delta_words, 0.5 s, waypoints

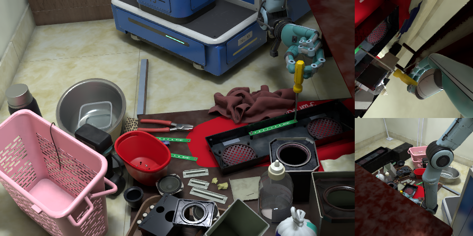R 255 777 1072, -35 -1 -94, 94 4 -35, 16, tips 19 40 148, 29 74 149, 8 74 149, -12 52 66, -26 49 61. Camera 1002, -6 65 76, 100 10 0

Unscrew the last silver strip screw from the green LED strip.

R down 4 near 1 ccw 10 close 15t506532487i496482494m499486494r500500500l501499501
